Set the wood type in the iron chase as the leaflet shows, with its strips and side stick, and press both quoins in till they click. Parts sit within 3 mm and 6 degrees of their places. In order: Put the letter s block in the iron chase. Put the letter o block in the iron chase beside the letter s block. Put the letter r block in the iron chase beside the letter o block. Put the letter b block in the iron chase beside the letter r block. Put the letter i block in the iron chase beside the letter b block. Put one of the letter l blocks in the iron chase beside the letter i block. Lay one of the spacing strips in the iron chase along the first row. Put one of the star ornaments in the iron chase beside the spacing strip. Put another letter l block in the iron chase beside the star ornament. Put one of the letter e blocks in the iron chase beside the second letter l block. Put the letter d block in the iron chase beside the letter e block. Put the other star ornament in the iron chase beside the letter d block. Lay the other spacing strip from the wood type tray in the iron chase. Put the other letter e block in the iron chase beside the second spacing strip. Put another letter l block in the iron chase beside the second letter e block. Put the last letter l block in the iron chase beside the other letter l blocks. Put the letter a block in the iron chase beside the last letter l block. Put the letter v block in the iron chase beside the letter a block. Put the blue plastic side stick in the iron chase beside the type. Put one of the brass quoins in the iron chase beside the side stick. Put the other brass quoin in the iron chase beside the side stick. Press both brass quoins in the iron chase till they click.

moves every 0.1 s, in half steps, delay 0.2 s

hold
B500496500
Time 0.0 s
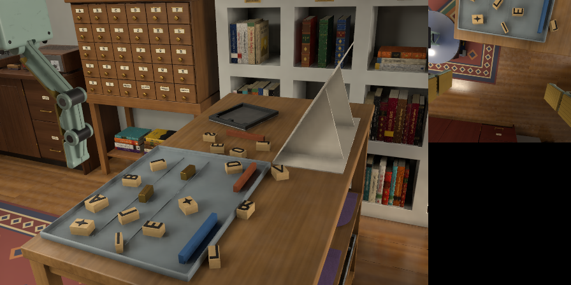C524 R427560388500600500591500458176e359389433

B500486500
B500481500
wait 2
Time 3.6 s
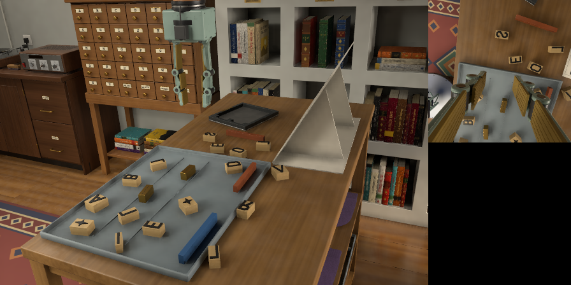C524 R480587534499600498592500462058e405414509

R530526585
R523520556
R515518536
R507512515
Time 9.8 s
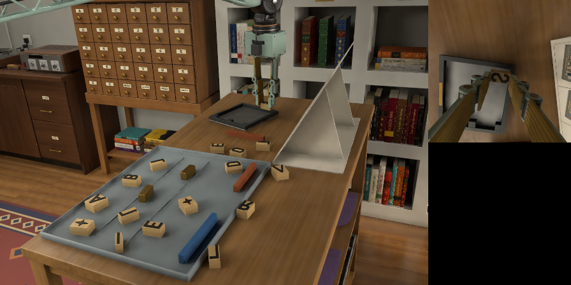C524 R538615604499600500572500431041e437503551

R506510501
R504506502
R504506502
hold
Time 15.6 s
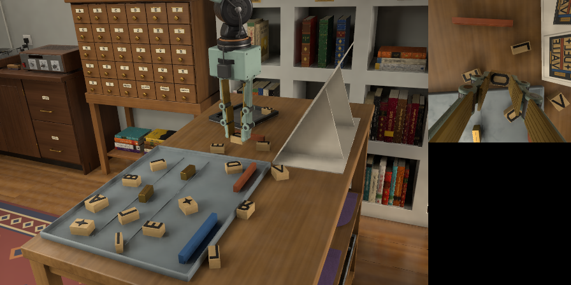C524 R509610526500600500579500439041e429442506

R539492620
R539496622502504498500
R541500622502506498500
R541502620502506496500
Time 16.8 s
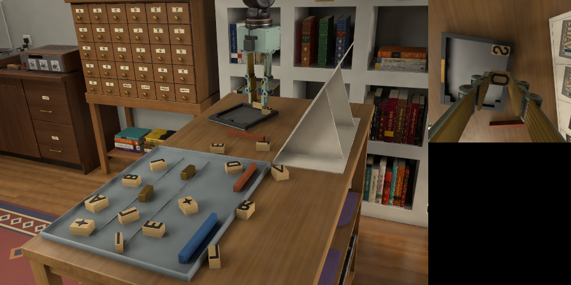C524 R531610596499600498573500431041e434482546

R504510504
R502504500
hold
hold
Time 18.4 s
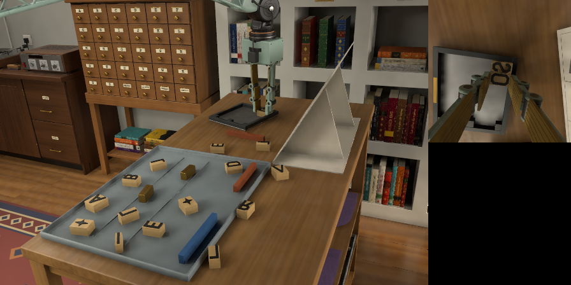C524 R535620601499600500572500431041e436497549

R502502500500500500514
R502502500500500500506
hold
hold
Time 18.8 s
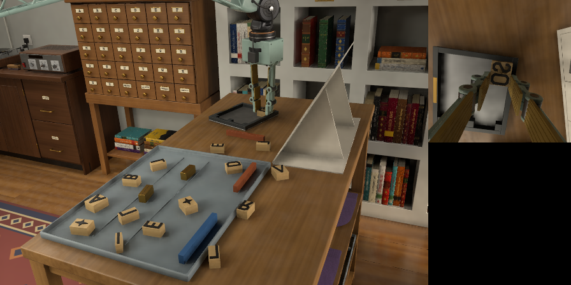C524 R535621601499600500572500431041e436497549

hold
hold
hold
R498498500
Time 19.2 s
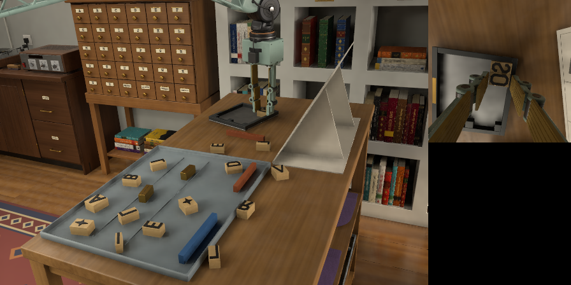C524 R535621601500600500572500431047e436498549

R498488500
R500476500
R499468492500502500500
R496468478500506500500
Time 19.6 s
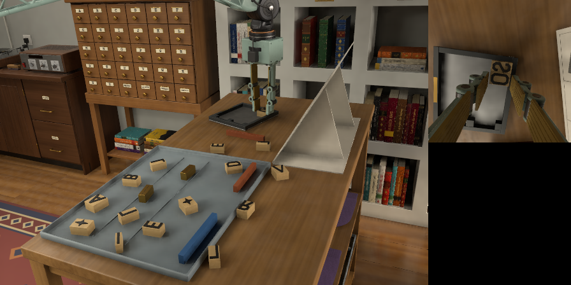C524 R535619601500600500572500431047e436496549

R491470449500512500511
R484478414500522500500
R480482388500528500500
R477482375500530502500
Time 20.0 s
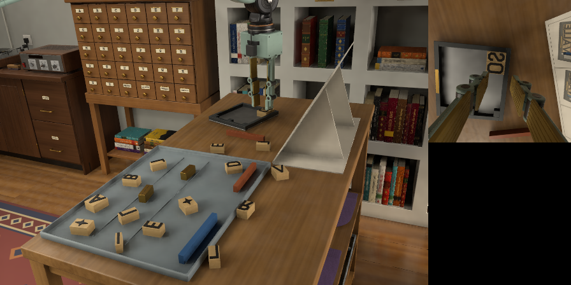C524 R534613593501600500567500426047e435487546

R475486373500532502500
R476488371500532504500
R476490369498532504500
R478492369498532504500
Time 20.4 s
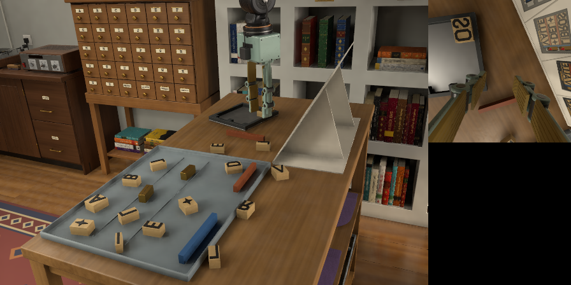C524 R530611571502600501551500414058e434466532

R476494371498532504500
R476496369498532504500
R476498371496532504500
R478498371496532504500
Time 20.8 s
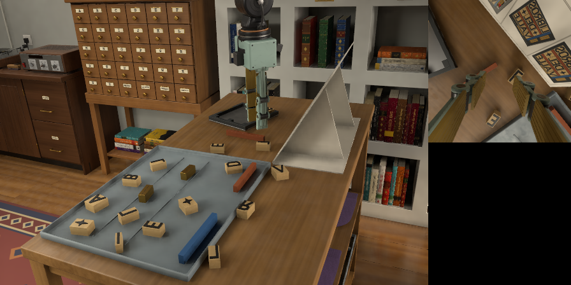C524 R524609540501600502527501404058e433453516

R476500371498532504500
R478502369498532502500
R478502369498532502500
R476502371496532502500
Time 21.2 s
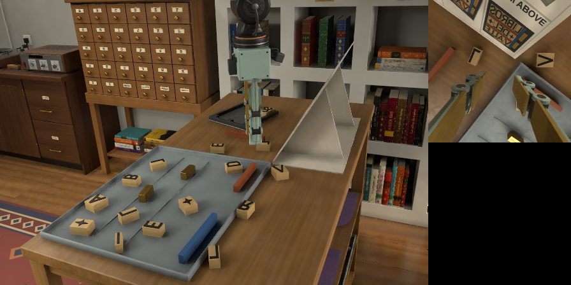C524 R519609512501600502503502400058e432445500

R476504371496532504500
R476506371498532504500
R478508369498532502500
R476508369498532502500
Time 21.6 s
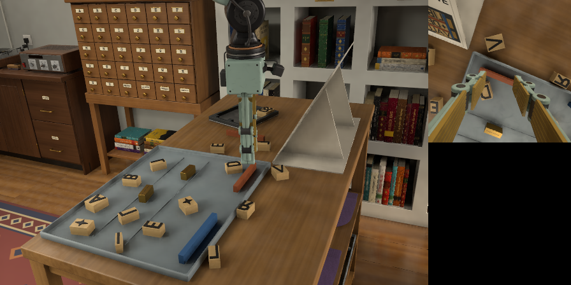C524 R514609485501600501479501402058e431440483

R479506384496530502500
R483510402496526502500
R486512428496518502500
R492514453498510500500
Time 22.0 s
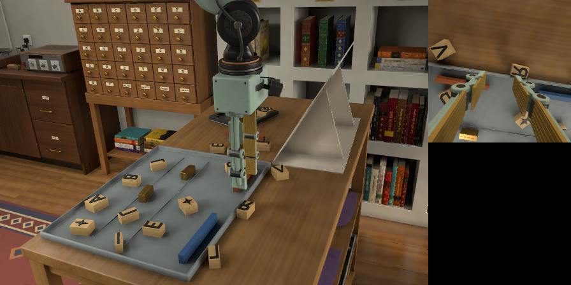C524 R510611461500600502459502409058e430439466

R496514476498506500500
R499510492
R500506500
hold
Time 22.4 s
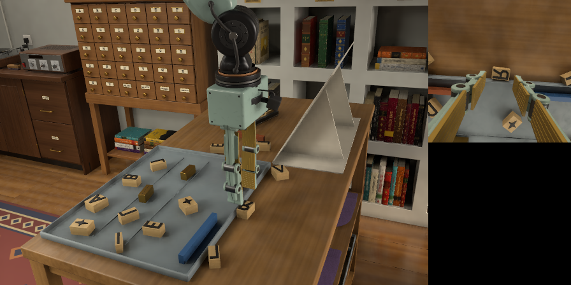C524 R507614450500600501450501413058e430440459

hold
hold
R500512498498498500500
R502524498498498500495
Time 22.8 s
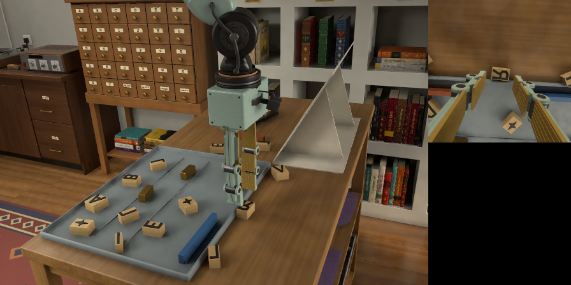C524 R507614450500600501450501413058e430441459

R502534498500498500500
R502530500
R500520500
R500510500500500500484
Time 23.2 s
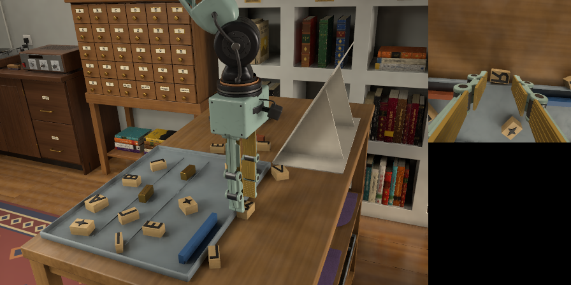C524 R508620450500600500452500412053e432444459

hold
hold
hold
hold
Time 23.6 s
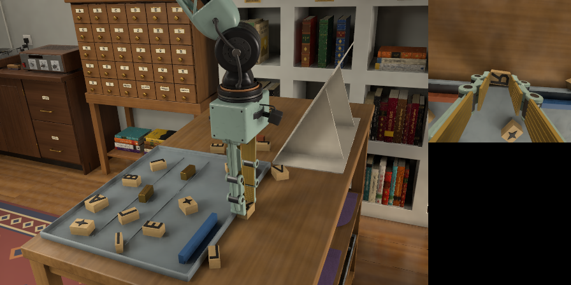C524 R508621450500600500452500412041e433446459

R500498500
R500496500
R500486500
R500476500
R498464500
R500460504
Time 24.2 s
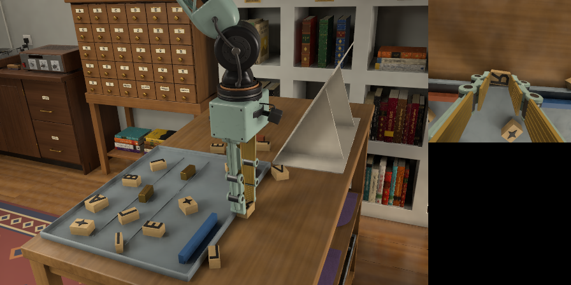C524 R508620450500600500452500412041e433445459

R503462516500496500500
R507468537500490502500
R511476573500482502500
R517480604500474502500
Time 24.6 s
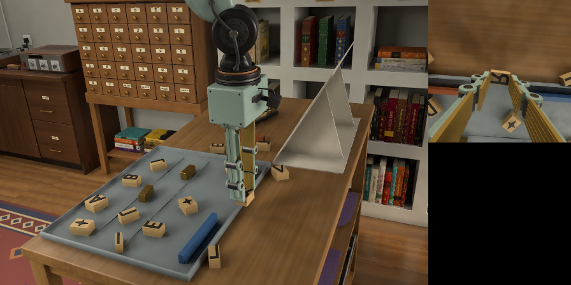C524 R508612451501600500453501412041e429439460

R519486626498468500500
R520490634500464500500
R520490636502464498500
R520492634504464500500
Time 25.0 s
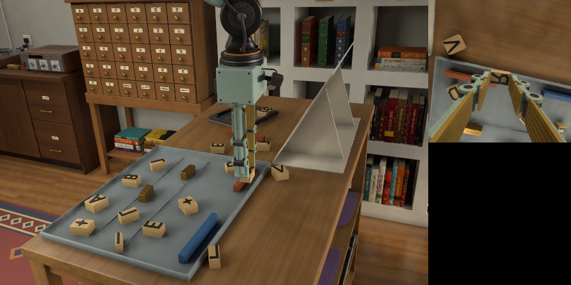C524 R511608471499600499469499405041e429438473

R518494634504466500500
R522498637504466498500
R520500636504466498500
R520502636502464498500
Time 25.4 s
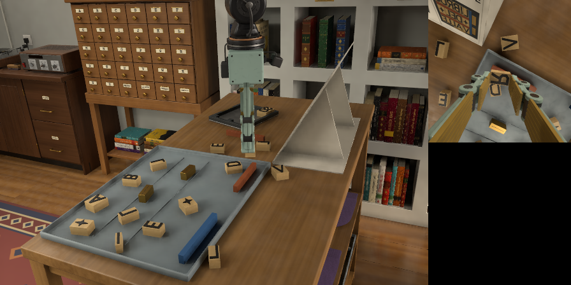C524 R515606499499600499495499400041e430440491

R520502634502464498500
R520502636504464498500
R520504636504466498500
R522506637504466498500
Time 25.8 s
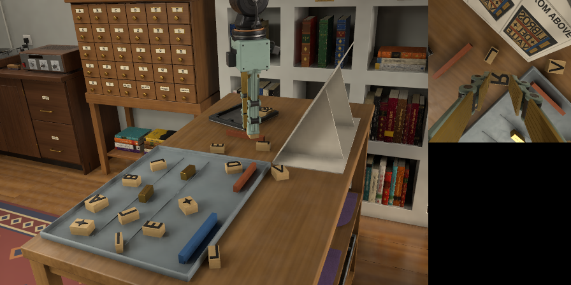C524 R519606528499600498521498402041e431446508

R520508634504466498500
R522510635504464498500
R522510635504464498500
R520512632502466496500
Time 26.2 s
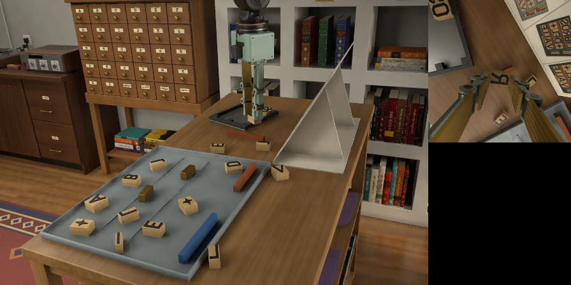C524 R523607557499600499545499411041e432456525

R517512616502472496500
R514512592504476496500
R512516561504484498500
R509518535504492498500
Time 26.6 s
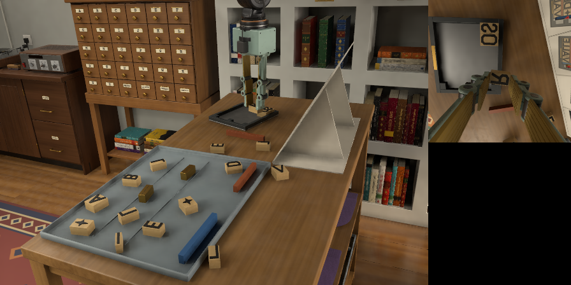C524 R526609585499600498566499425041e432471541

R505516514504496498500
R502510502
hold
hold
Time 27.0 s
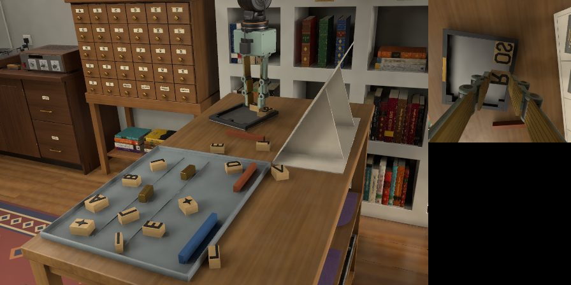C524 R528612594499600499572500431041e433479546

hold
R500514502
R502526502
R505536507
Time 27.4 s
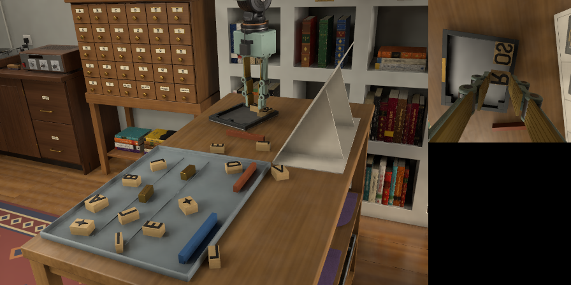C524 R528612594500600500572500431041e433478545

R509530507
R509520509
R509512507
R508504505
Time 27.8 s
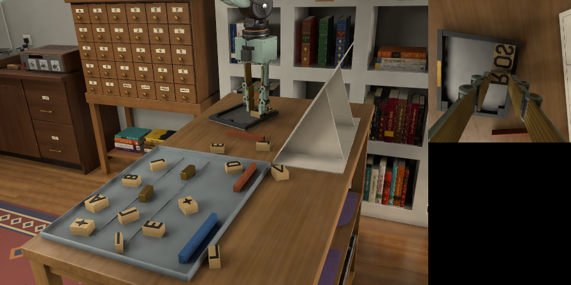C524 R529618595499600500572500431041e434484547

hold
R502504500
R502502500500500498500
hold
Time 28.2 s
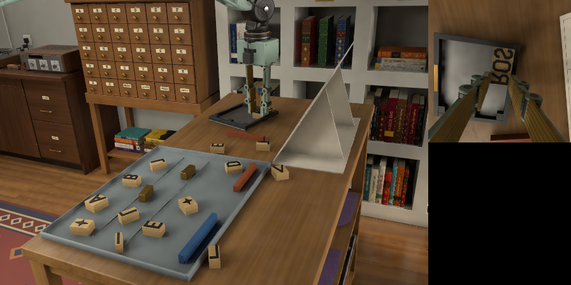C524 R530620596499600500572500431041e435487547

hold
R502502500500500500514
R502502500500500500506
hold
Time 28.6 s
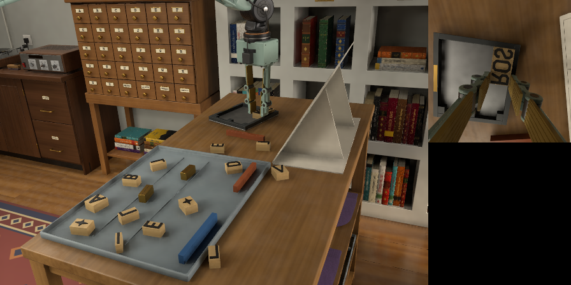C524 R530620596500600500572500431041e435486547

hold
hold
R498498500
R498494500
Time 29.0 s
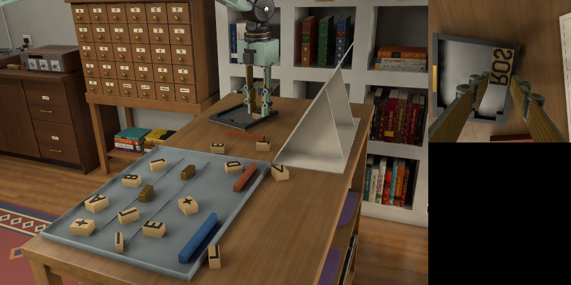C524 R531620596500600500572500431047e435487547

R500482500
R500472500
R489466489
R476468472500496500511
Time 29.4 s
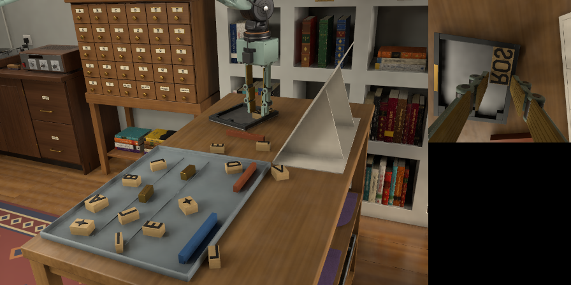C524 R530619596500600500572500431047e434485547

R455474446500492500500
R435480424500490502500
R420482406500490502500
R415484400500488502500
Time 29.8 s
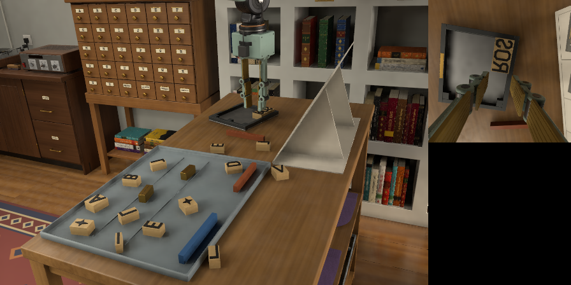C524 R525613590501600500574499433050e431472544

R411488397498488504500
R411490395497488506500
R411492397497488506500
R409494395497488506500
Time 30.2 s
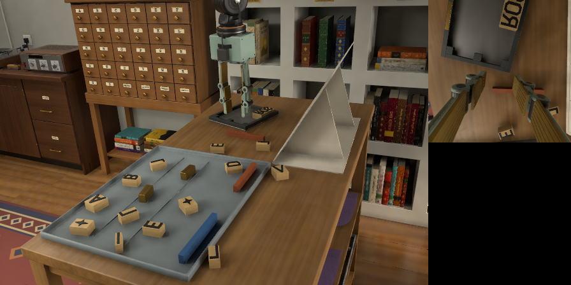C524 R508610569502600501579499439058e424448532

R409496397495488506500
R411498395495488506500
R413500398495486506500
R413502396495486506500
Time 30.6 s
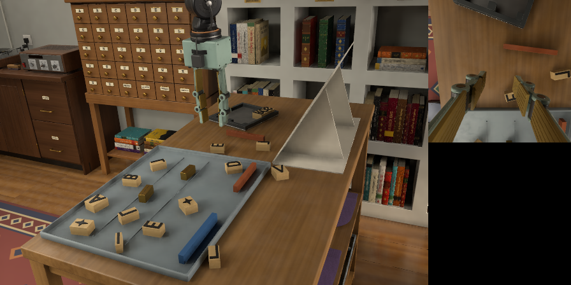C524 R491609550502600502584499446058e417432521

R411504397495488506500
R411504395497488506500
R413504396497488506500
R411506395497488506500
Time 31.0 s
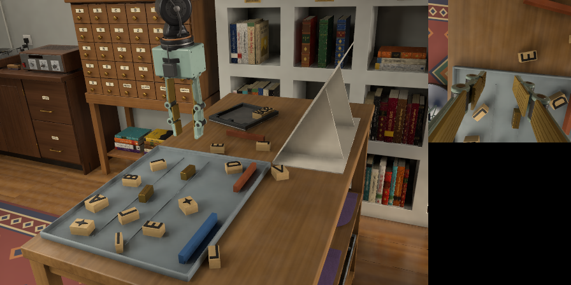C524 R470609526502600501589499455058e412421509

R411506397496488504500
R413510400496488504500
R426510413496488504500
R440512428497492506500
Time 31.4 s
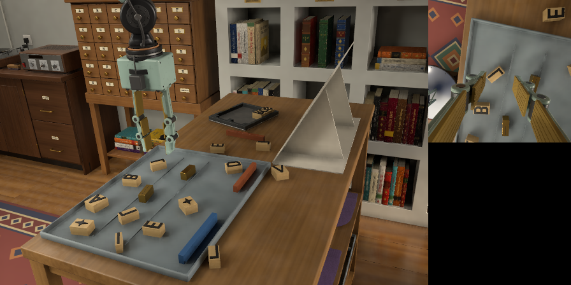C524 R451610503502600501593499463058e409415495

R458514452497494506500
R475518470
R489516487
R496512496
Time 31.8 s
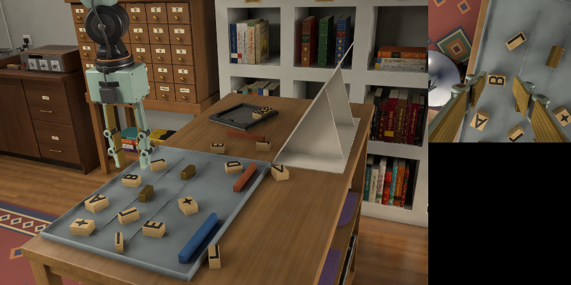C524 R438612488501600501595499470058e408413485

hold
hold
hold
R500512498500498500500
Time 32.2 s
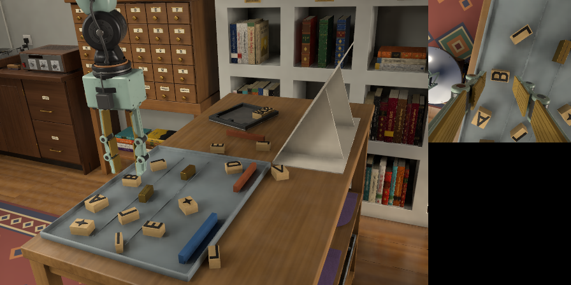C524 R436614486500600501595500470058e410415484

R498524498500496500495
R500530498
R498528500
R500518500
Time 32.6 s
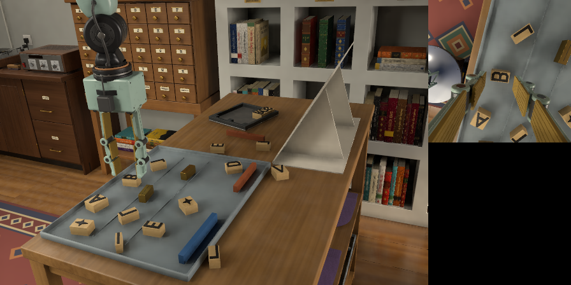C524 R436617486500600500596500472058e412416484

R500508500500500498484
hold
hold
hold
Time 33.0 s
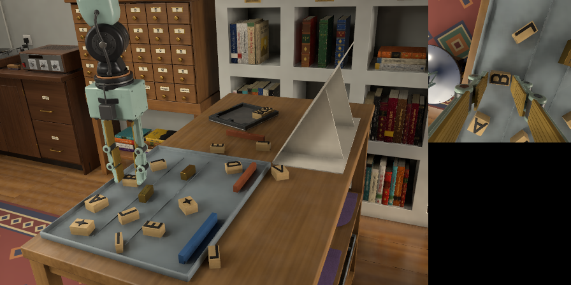C524 R436621486500600500596500472044e415420484

hold
R500498500
R500496500
R500486500
R500476500
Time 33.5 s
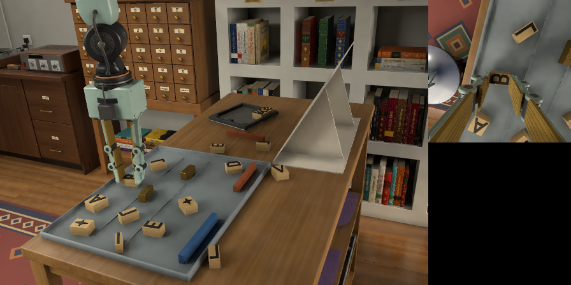C524 R436620486500600500596500472041e415420484

R500464500
R502462502
R511464511500502502500
R524470526500504502500
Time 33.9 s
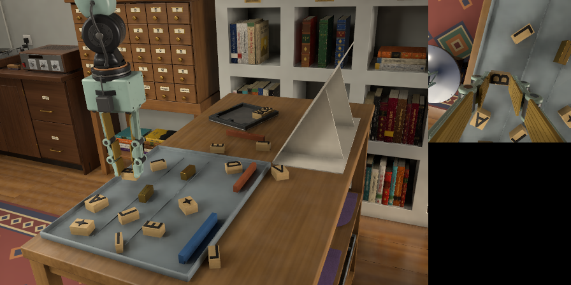C524 R436615486501600500596499472041e411416484

R543480552500508502500
R564486574500510500500
R578490591500510500500
R584490596500512498500
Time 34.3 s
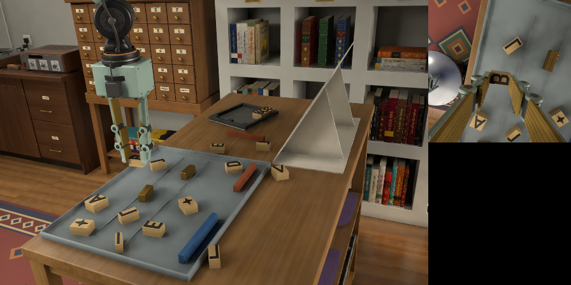C524 R443609493500600500595500468041e407412488

R583494598502512498500
R583496598504512496500
R581498598504512496500
R581498598504514496500
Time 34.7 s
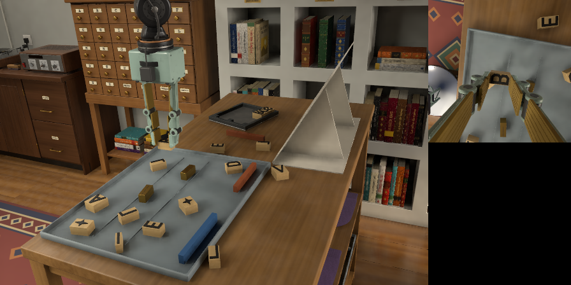C524 R460607514498600498591501459041e409416501

R583500598505514494500
R583502598505512494500
R583504598502512496500
R583504598502512496500
